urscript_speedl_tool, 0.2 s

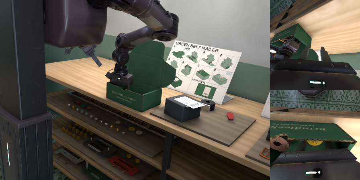R -28 462 1222, 10 98 15, -84 1 54, 56. L -167 322 1306, 58 79 20, -33 0 94, 40. Base. Camera 1282, 3 33 94, 100 -8 0

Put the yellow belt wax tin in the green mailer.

speedl(in_tool([0.001, 0.002, 0.004, 0.00, 0.00, 0.00]), a=5) # right
rq_move(91) # right
speedl(in_tool([0.001, 0.001, -0.001, 0.00, 0.00, 0.00]), a=5) # left
rq_move(162) # left
set_base([0.000, 0.000, 0.00])
